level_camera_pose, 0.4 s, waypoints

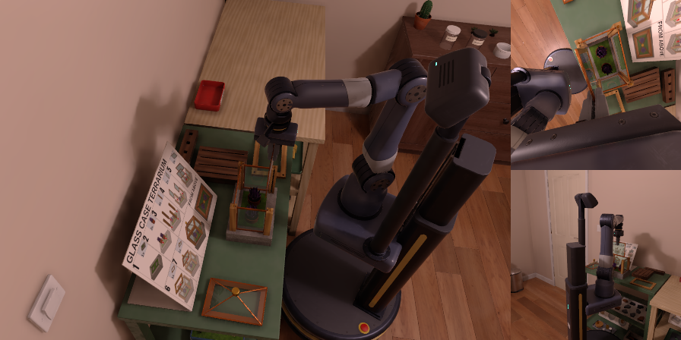R 93 827 747, 0 100 1, -98 0 18, 3. Base. Camera 1143, 4 77 64, 100 -5 0
R523707437500600501402500518003 B500500500

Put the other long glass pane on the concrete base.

R526710433499600500401499512000
